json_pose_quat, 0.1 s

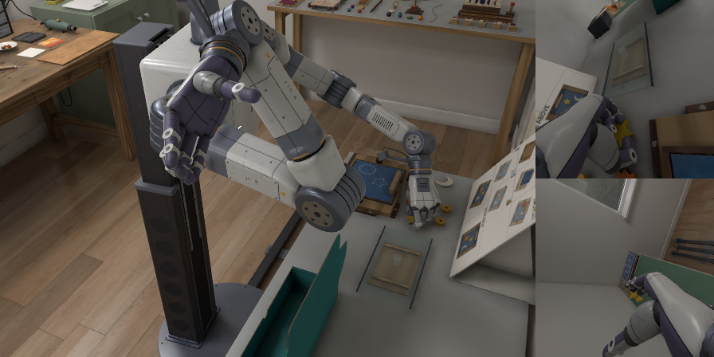R 301 -533 644, 66 -75 5, -62 -58 -53, 96, tips 15 -12 123, 21 106 124, 4 106 125, -13 107 122, -28 104 102. L 551 145 -4, 1 0 -100, -31 95 0, 11, tips 18 -28 106, 18 -65 107, 6 -44 69, -10 -40 62, -21 -39 55. Base. Camera 524 -985 940, -27 76 -59, 95 31 -3
{"right": {"position": [0.301, -0.533, 0.644], "rotation": [0.104, 0.526, -0.446, 0.717], "gripper": 0.096, "thumb": [0.015, -0.012, 0.123], "index": [0.021, 0.106, 0.124], "middle": [0.004, 0.106, 0.125], "ring": [-0.013, 0.107, 0.122], "little": [-0.028, 0.104, 0.102]}, "left": {"position": [0.551, 0.145, -0.004], "rotation": [0.003, -0.156, 0.988, -0.002], "gripper": 0.011, "thumb": [0.018, -0.028, 0.106], "index": [0.018, -0.065, 0.107], "middle": [0.006, -0.044, 0.069], "ring": [-0.010, -0.040, 0.062], "little": [-0.021, -0.039, 0.055]}, "base": [0.000, 0.000, 0.000]}

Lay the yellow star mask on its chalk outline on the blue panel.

{"left": {"position": [0.551, 0.145, -0.001], "gripper": 0.010, "thumb": [0.017, -0.028, 0.106], "index": [0.018, -0.062, 0.106], "ring": [-0.010, -0.041, 0.061], "little": [-0.021, -0.040, 0.055]}}
